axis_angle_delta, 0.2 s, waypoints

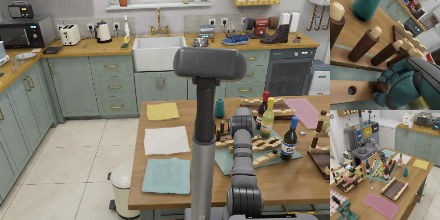R 659 -161 36, 0 0 -100, 90 -43 0, 19, tips 13 24 104, 20 55 105, 5 55 105. Base. Camera -539 232 908, 86 2 -51, 0 -100 -4

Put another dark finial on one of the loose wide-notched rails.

gripper: 0.1; thumb: 0.1 1.5 -0.4; index: -0.1 -0.7 -0.2; middle: 0.0 -0.7 -0.3
base: 0.0 0.0 0.0
